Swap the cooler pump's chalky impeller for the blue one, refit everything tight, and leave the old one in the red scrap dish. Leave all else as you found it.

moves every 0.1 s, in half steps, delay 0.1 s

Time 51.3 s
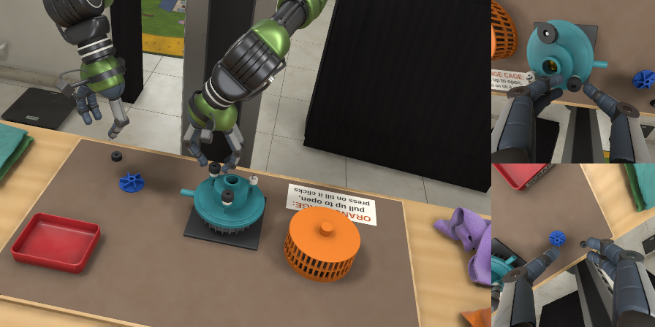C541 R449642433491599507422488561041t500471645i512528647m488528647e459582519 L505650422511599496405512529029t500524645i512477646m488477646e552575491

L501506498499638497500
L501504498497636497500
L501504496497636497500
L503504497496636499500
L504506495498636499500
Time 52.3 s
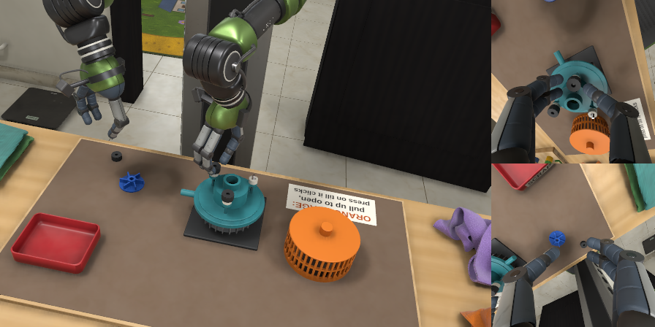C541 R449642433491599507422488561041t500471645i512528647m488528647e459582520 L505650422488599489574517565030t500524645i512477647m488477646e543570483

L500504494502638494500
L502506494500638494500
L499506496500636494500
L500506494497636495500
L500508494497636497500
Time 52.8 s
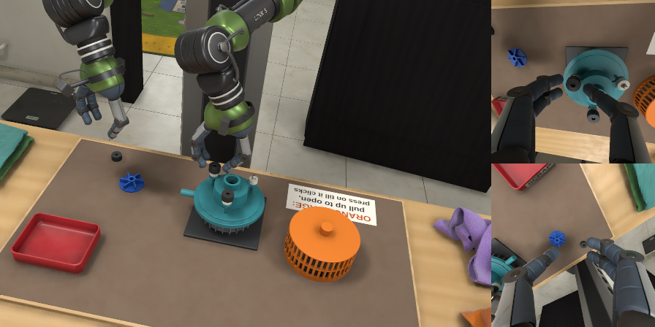C541 R449642433491599507422488561041t500471645i512528647m488528647e459582519 L505650422488599504593513466030t500524645i512477647m488477646e544573490

L499514496497636497500
L499518497498636499500
L497518497498628499500t500501500
L500514494497588501500
L500510494497544501500
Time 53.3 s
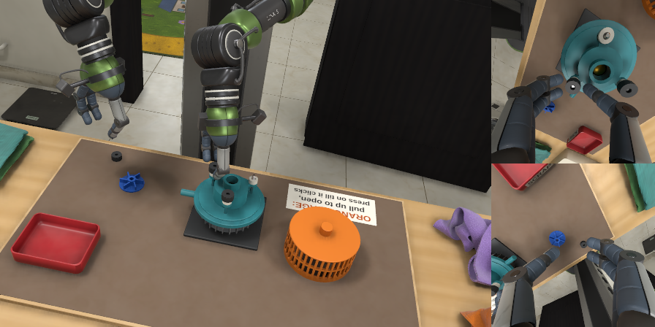C541 R449642433491599507422488561041t500471645i512528647m488528647e459582519 L505652422498599511517511402030t500524645i512477647m488477646e550577498

hold
L501506496
L501504496500500500500
hold
Lt500496500i500504500m500504500
Lt500488500i500512500m500511500
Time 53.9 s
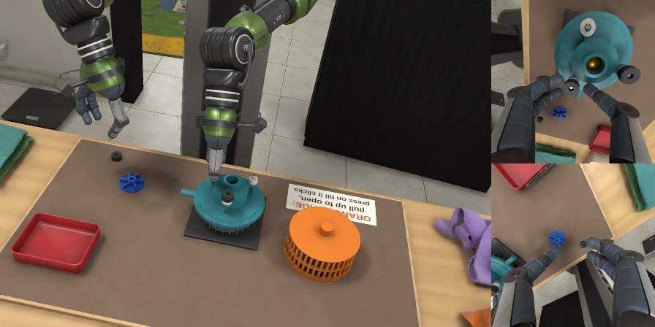C541 R449642433491599507422488561041t500471645i512528647m488528647e459582519 L505652421500599510498510401030t500525645i512477647m488477646e552578499

L501504498t500488500m500511500
Lt500498499i500502499m500502499
L501504498500498500500t500496498i500504498m500503499
Lt500492496i500506497m500506497
L499506497500494500500t500491496
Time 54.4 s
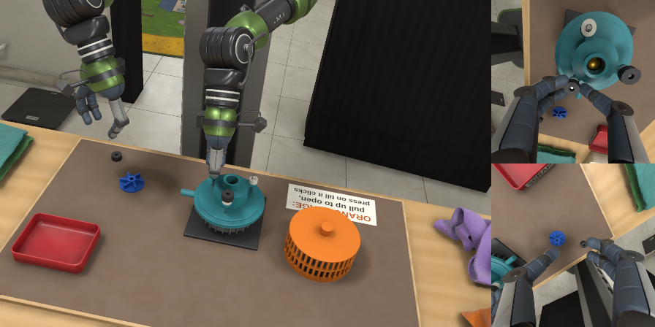C541 R449642433491599507422488561041t500471645i512528647m488528647e459582519 L505652422500599510498510401015t500517645i512485646m488484646e552578500

L499504496500484500500t500491497m500506498
L501504496502468501500
L501504498502442501500
L501504498500416500500
L503504499500390500500
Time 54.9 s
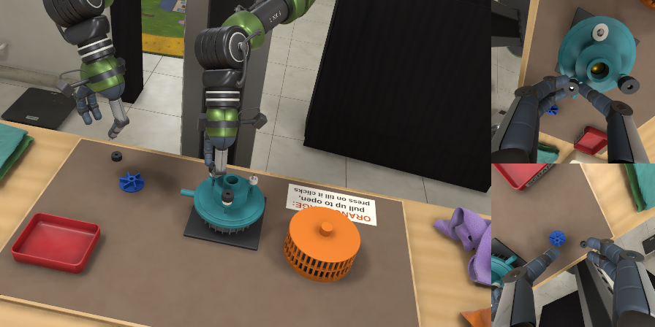C541 R449642433491599507422488561041t500471645i512528647m488528647e459582519 L505652422497599510523511403013t500516645i512486646m488485646e550577498

L503504499500372500500
L503504499501362498500
L501504498501360498500
L501504498503360499500
L499506497502360501500
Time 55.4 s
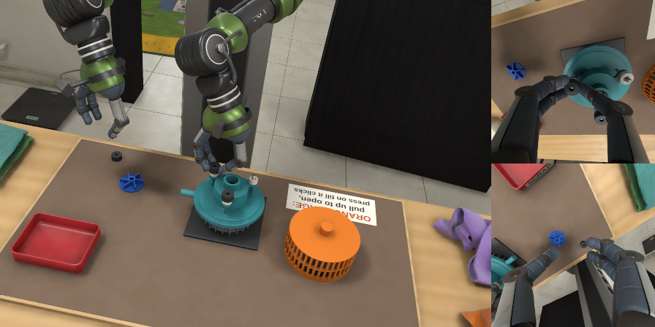C541 R449642433491599507422488561041t500471645i512528647m488528647e459582519 L505652422489599503594511467013t500516645i512486646m488485646e544573491

L499506497502358501500
L497506497503358499500
L497506497503360499500
L497506495502360501500
L497506495502360501500
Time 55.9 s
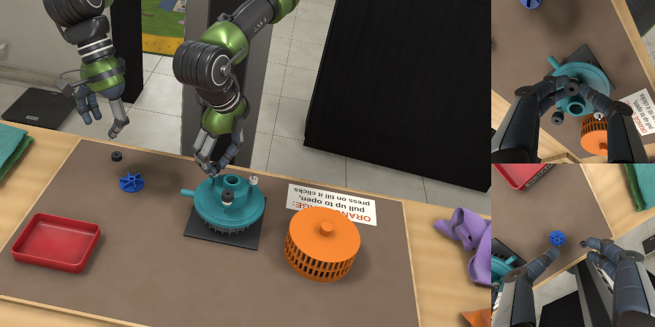C541 R449642433491599507422488561041t500471645i512528647m488528647e459582519 L505652423493599491572511568013t500516645i512486646m488486646e540567480

L496506494501358503500
L496506492501358503500
L498504493501358503500
L498504493501360503500
L498504493501360503500
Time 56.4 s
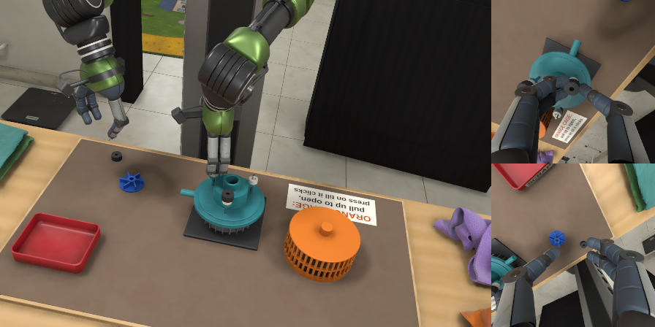C541 R449642433491599507422488561041t500471645i512528647m488528647e459582519 L505652423504599489473512596013t500516645i512486646m488486646e544568479

L500504494501358504500
L500504494499358504500
L500504494499358504500
L502504494499358502500
L502504494499358502500
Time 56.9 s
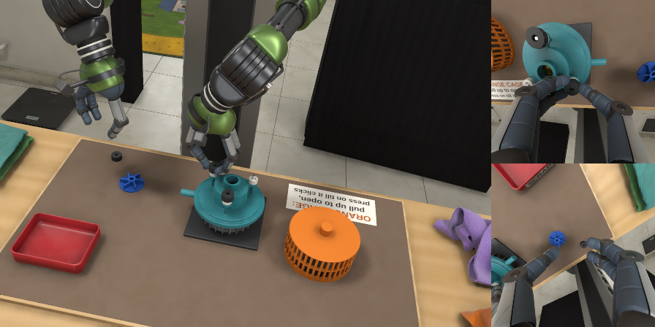C541 R449642433491599507422488561041t500471645i512528647m488528647e459582519 L504652422512599498403512521013t500516645i512486646m488486646e551575490

L502504494497366501500
L502504494497408503500
L501504496497454503500
hold
hold
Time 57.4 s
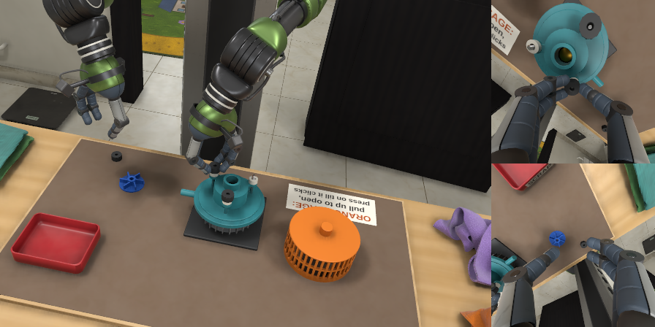C541 R449642433491599507422488561041t500471645i512528647m488528647e459582519 L504652422509599505414511450013t500516645i512486646m488486646e554578498

hold
Lt500493498i500503499m500504499
L501504498500504500500t500498500i500501500m500501500
L501500498500518500500t500501500i500499500m500499500
L501496498500538500500t500502500i500498500m500498500
L501492498501574498500t500503500i500497500m500496500
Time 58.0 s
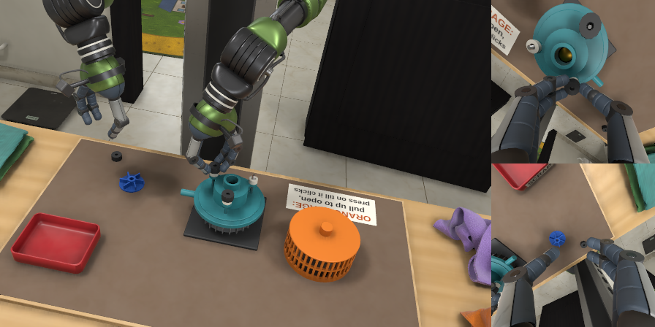C541 R449642433491599507422488561041t500471645i512528647m488528647e459582519 L504652422509599505413510452014t500517646i512486646m488485646e554578498

L501490498501608498500t500504500i500496500m500495500
L501496498501628498500t500505500i500495500m500495500
L499500497502636501500
L501504498501636498500t500502500i500497500
L501504498501636498500m500499500
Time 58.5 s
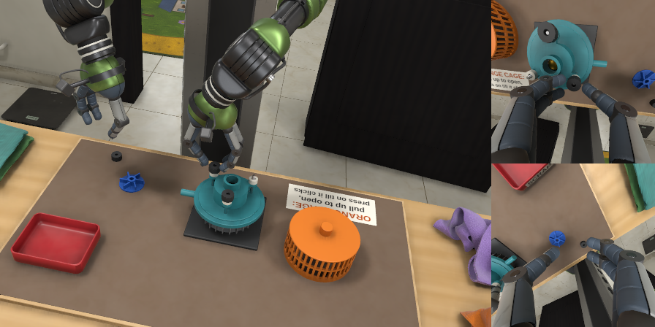C541 R449642433491599507422488561041t500471645i512528647m488528647e459582519 L505650423512599496405512529026t500523646i512480646m488480646e552575491

L501506498499636497500
L501506498497638497500i500499500
L501506496496636499500
L503506497496636499500
L504504495498636499500m500499500
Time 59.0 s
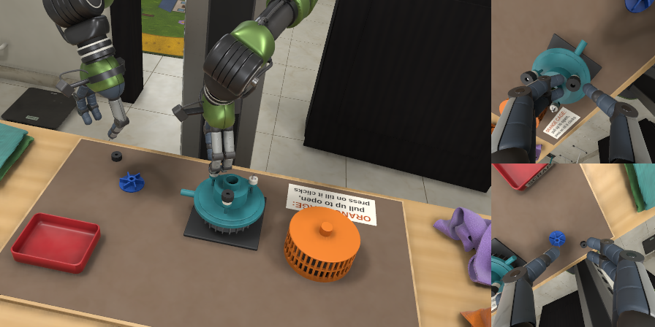C541 R449642433491599507422488561041t500471645i512528647m488528647e459582520 L505650423503599485479516597028t500523646i512478646m488479646e546571483

L503506497498636499500
L502504494501636498500
L502504494501636498500
L501504492503636497500
L501506492502636494500
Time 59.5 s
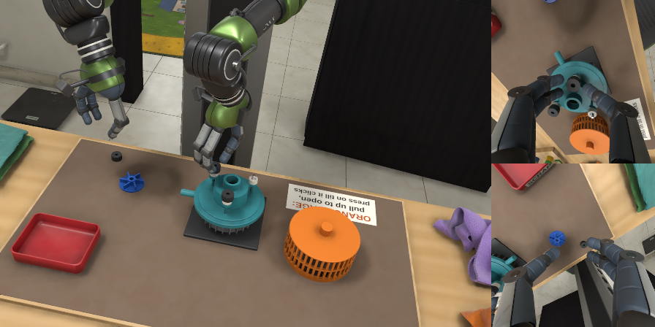C541 R449642433491599507422488561041t500471645i512528647m488528647e459582520 L505650423487599489574517565028t500523646i512478646m488478646e543570484

L500506494502636494500
L502506494500636494500
L500504494498638493500
L499506496497638495500
L499510496497636497500
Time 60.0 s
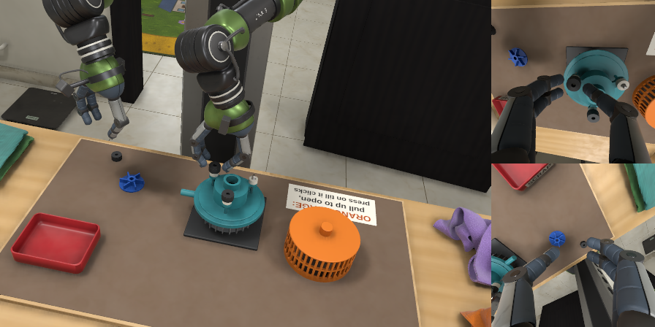C541 R449642433491599507422488561041t500471645i512528647m488528647e459582519 L505650422487599504593513467028t500523646i512478646m488478646e544573490

L499514496497636497500
L499518496498636499500
L497518495498628499500
L500514494497588501500
L500508494497544501500
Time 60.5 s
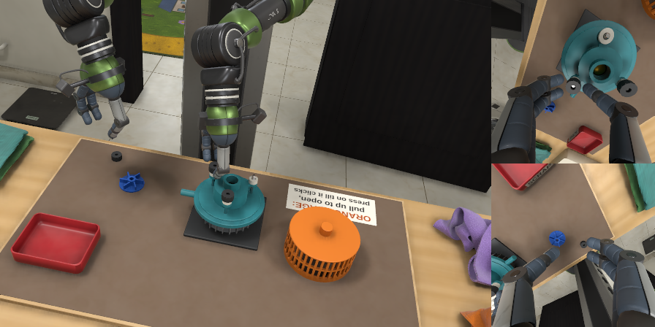C541 R449642433491599507422488561041t500471645i512528647m488528647e459582519 L505652422498599511517512402028t500523646i512478646m488478646e550577498

L501506496
hold
hold
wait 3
L503506499
hold
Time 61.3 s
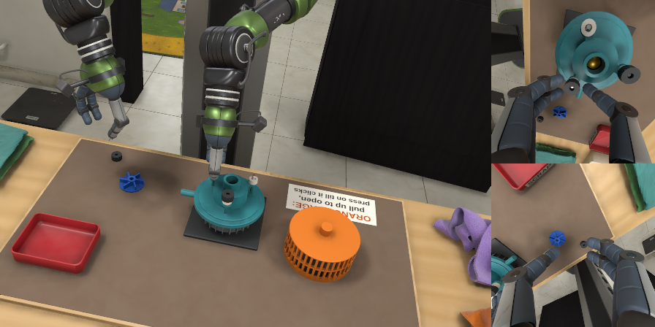C541 R449642433491599507422488561041t500471645i512528647m488528647e459582519 L505652422500599510498510401028t500523646i512478646m488478646e552578500

hold
hold
L499504496t500495500i500504500m500503500
Lt500488500i500511500m500511500
Lt500491500i500508500m500508500
L499504497500498500500t500497498i500503499m500502499
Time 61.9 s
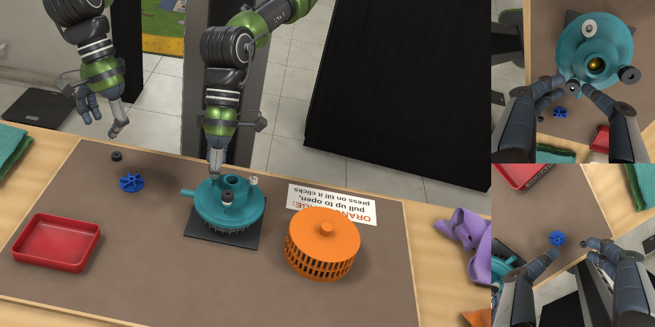C541 R449642433491599507422488561041t500471645i512528647m488528647e459582519 L505652422500599510498510401021t500519646i512481647m488481646e552578500

Lt500495496i500502498m500502498
L499506497500494500500t500492495i500505497m500504497
L499504496500484500500i500504498
L501504498500470500500t500491498i500504499m500504499
L501502498500442500500t500492498m500505499
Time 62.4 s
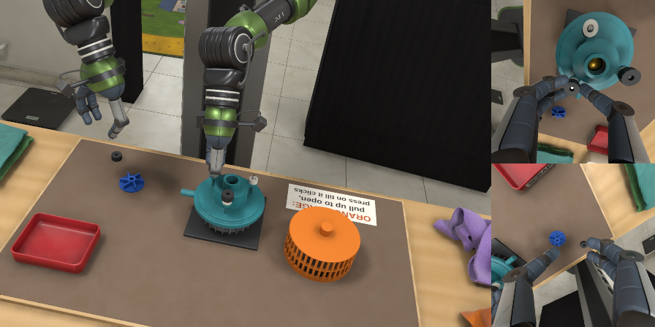C541 R449642433491599507422488561041t500471645i512528647m488528647e459582519 L505652422500599510502510401015t500517644i512485645m488484645e551578499

L501504498500416500500
L503504499502388501500
L503504499502372501500
L503504499501362498500
L501504498501360498500
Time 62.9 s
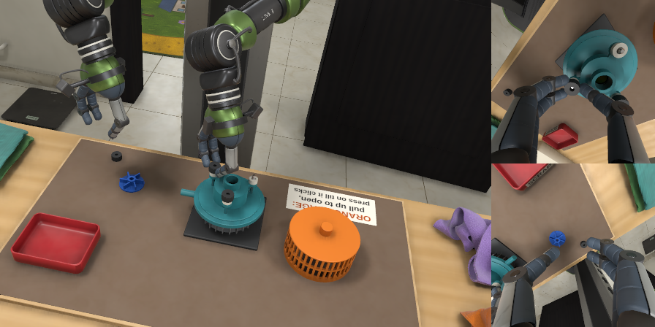C541 R449642433491599507422488561041t500471645i512528647m488528647e459582519 L505652422492599508563512424015t500517645i512485646m488485645e547576495

L501504498501358498500
L499504497501358498500
L499504497503358499500
L497506497503360499500
L497506497502360501500
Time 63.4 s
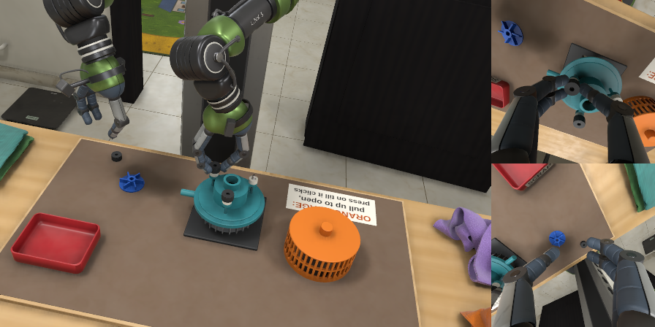C541 R449642433491599507422488561041t500471645i512528647m488528647e459582520 L505652422489599497597511521015t500517645i512485646m488485646e540569484

L497506497502360501500
L497506495502358501500
L497504495502358501500
L497504495501358503500
L497504495501358503500
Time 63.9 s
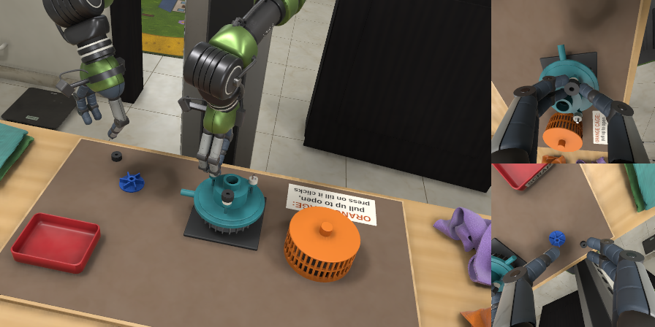C541 R449642433491599507422488561041t500471645i512528647m488528647e459582519 L505652423498599488527512596014t500517645i512485646m488485646e542567478

L497504495501358503500
L498504493501358503500
L500504494501358503500
L500504494501358504500
L500504494499358504500
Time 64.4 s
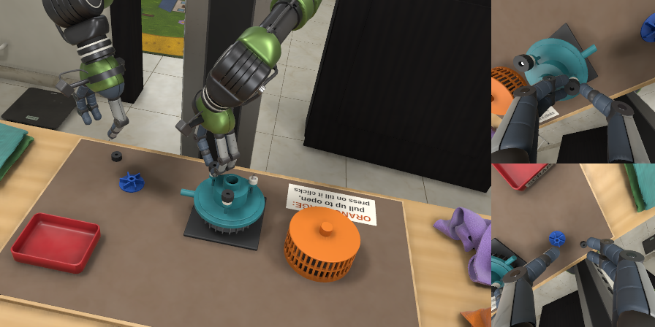C541 R449642433491599507422488561041t500471645i512528647m488528647e459582519 L504652423509599492427512568015t500517645i512485646m488485646e549572485

L502504494499358502500
L502504494499358502500
L502504494497368501500
L501504496497408503500
L501504496497454503500
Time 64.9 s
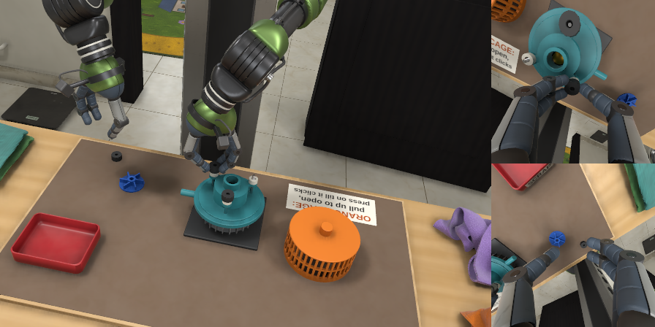C541 R449642433491599507422488561041t500471645i512528647m488528647e459582519 L504652422511599504406512468015t500517645i512485646m488485646e553577496

L501504498
hold
hold
Lt500494498i500503499
L501504498500504500500t500498500i500501500m500501500
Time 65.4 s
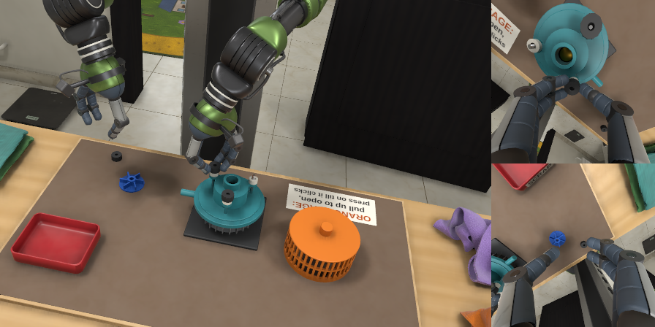C541 R449642433491599507422488561041t500471645i512528647m488528647e459582519 L504652422509599505414510449015t500517645i512485646m488485646e554578498

L501500498500518500500t500501500i500499500m500499500
L501496498501538498500t500502500i500498500m500498500
L500492500501574498500t500503500i500497500m500496500
L501490498501608498500t500503500i500497500
L501496498503628499500i500497500
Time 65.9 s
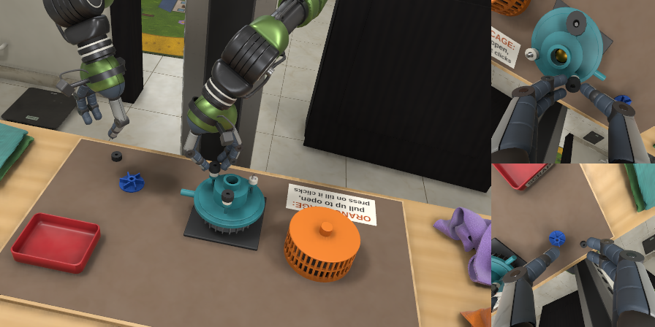C541 R449642433491599507422488561041t500471645i512528647m488528647e459582520 L504650423511599502403511478020t500520645i512483646m488482646e554578497

L499500497501636498500t500502500i500497500m500498500
L501504498501636498500m500498500
L501504498499636497500t500501500i500498500
L501504498497636497500t500501500m500498501
L501506498497638497500
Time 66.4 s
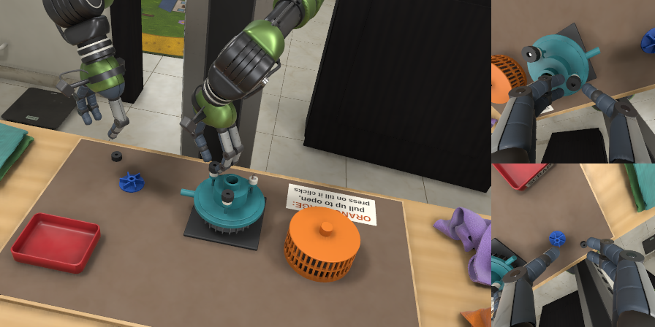C541 R449642433491599507422488561041t500471645i512528647m488528647e459582519 L505649423509599489433514572026t500522646i512479646m488479646e550573487

L503506499497636497500
L503506497496636499500
L504506495496636499500
L502504494497636501500
L502504494500636500500
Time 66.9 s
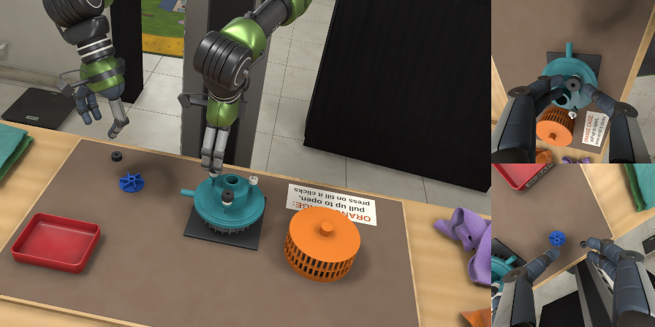C541 R449642433491599507422488561041t500471645i512528647m488528647e459582520 L505649423494598483531518593028t500523646i512478646m488478647e545571484

L502504494501636498500
L502506492501636496500
L502506492502636494500
L501504492501638492500
L500504494501638492500
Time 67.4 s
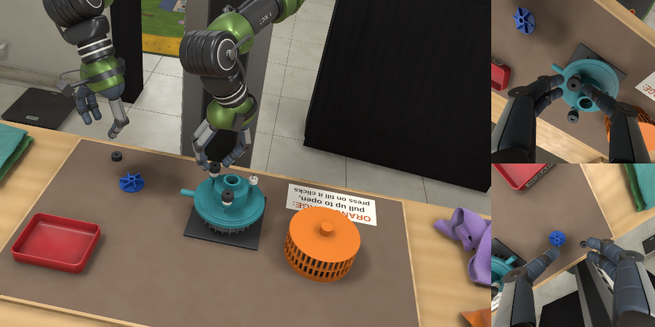C541 R449642433491599507422488561041t500471645i512528647m488528647e459582519 L505649422483599497597517519028t500523646i512478646m488478647e543571486

L499506496499636491500
L499506496498636493500
L499508496496636494500
L497512495497636497500
L497518495496636499500
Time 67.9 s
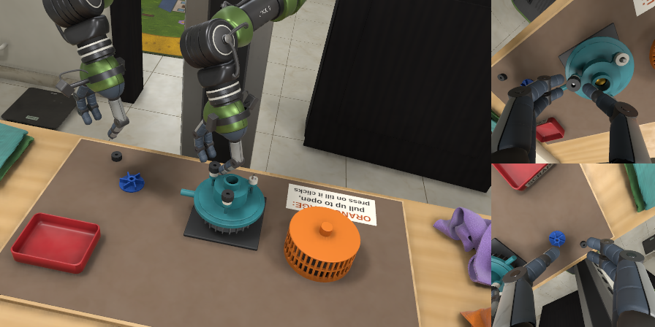C541 R449642433491599507422488561041t500471645i512528647m488528647e459582519 L505650422493599509563512424028t500523646i512478646m488478647e546575494

L499520496498628499500
L500514494497590501500
hold
L501506496
L501506498500502500500
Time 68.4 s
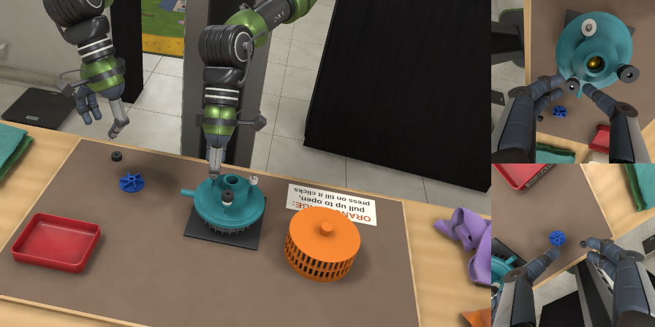C541 R449642433491599507422488561041t500471645i512528647m488528647e459582519 L505651422500599510498510401028t500523646i512478646m488478647e551578499

hold
Lt500496500i500504500m500505500
Lt500489500i500511500m500512500
L501506496t500496499i500502500m500503499
L501506496500498500500t500498500i500502500m500503500
Lt500498499i500501499m500502499
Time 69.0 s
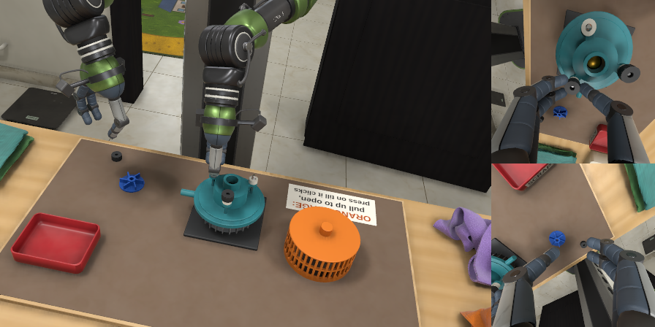C541 R449642433491599507422488561041t500471645i512528647m488528647e459582519 L505652422500599510498510401016t500517646i512484647m488485647e552578500

L501506498500498500500t500494499i500505499m500506499
L501506498500496500500t500491497i500507498m500507498
L501506498500484500500t500493498i500505499
L501506498502468501500t500492497
L503506499502442501500
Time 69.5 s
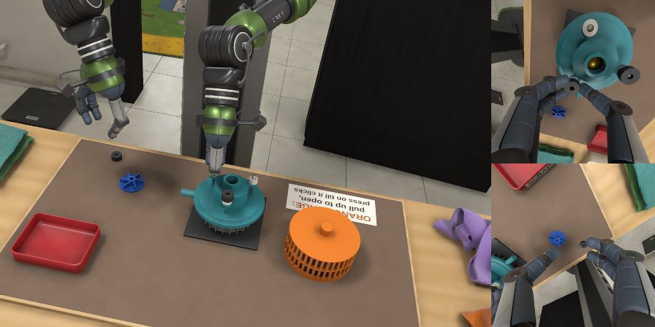C541 R449642433491599507422488561041t500471645i512528647m488528647e459582519 L505652422500599510502510401013t500516645i512486646m488486647e551578500

L503506499502416501500t500491497i500505498m500506498
L503506499500390500500
L503506499501372498500t500490496i500506498m500507498
L502506501501362498500
L502506501501358498500
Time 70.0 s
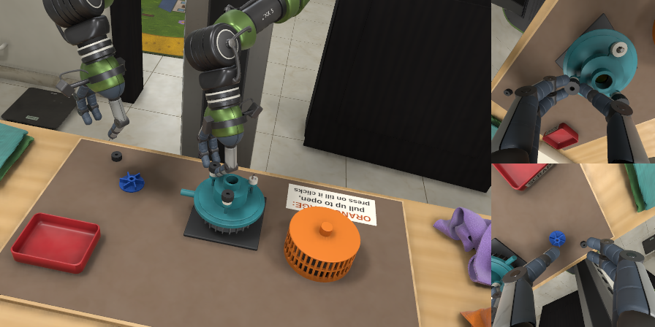C541 R449642433491599507422488561041t500471645i512528647m488528647e459582519 L505652422492599508563511423012t500516645i512486646m488487646e547576495

L500506500501358498500
L500506500503360499500
L498506499502360501500
L498506499502360501500
L497506497502358501500
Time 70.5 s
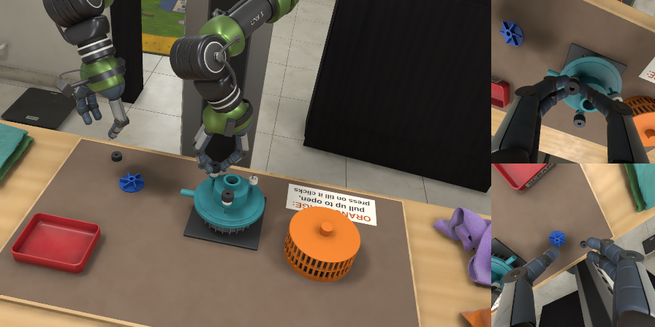C541 R449642433491599507422488561041t500471645i512528647m488528647e459582520 L505652422489599497597511521012t500516645i512487646m488487647e541569484

L497508497502358501500
L497508497502360501500
L495506496504360501500
L496506494503360503500
L496506494501360503500
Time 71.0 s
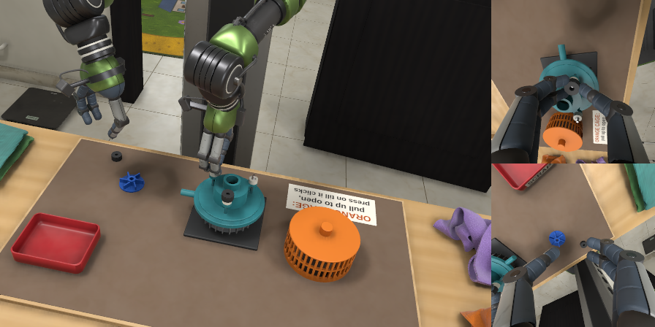C541 R449642433491599507422488561041t500471645i512528647m488528647e459582520 L505652423498599488526512596012t500516645i512486646m488487647e542567478

L497506495501360503500
L497506495501360503500
L497506495501360503500
L497506495500360500500
L500506494500360500500
